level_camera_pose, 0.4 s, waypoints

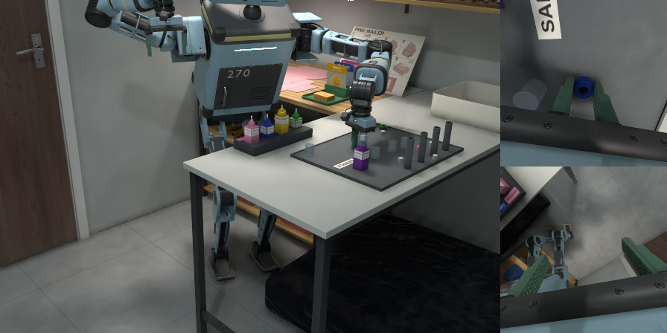R -287 398 1931, 0 100 0, -95 0 -32, 110. L 380 713 1822, 0 100 0, -46 0 89, 29. Base. Camera 736, 0 40 92, 100 0 0
R428599733500600500405500468110 L595678705500600500454500589029 B500500500

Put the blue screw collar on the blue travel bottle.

L582667709500600500421500562024
